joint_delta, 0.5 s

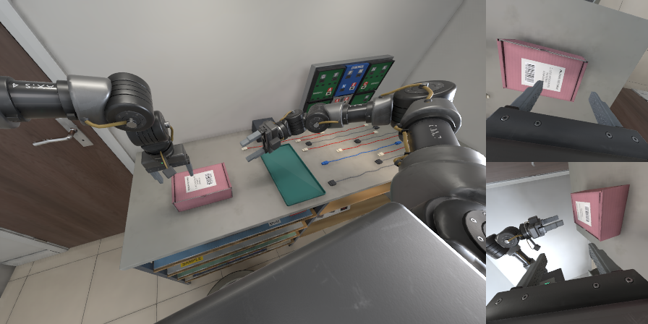R joints 92 59 -118 103 -3 49 -25, 487 -200 197, -9 96 -26, 2 -26 -97, 80. L joints 110 6 -111 101 -68 12 -1, 505 52 164, 7 -1 -100, 9 100 0, 88. Torso joints 753. Base. Camera 122 -30 605, 60 -25 -76, -39 -92 0

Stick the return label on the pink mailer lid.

R499500500498501501500500 L538569507564487520492500 B500500500
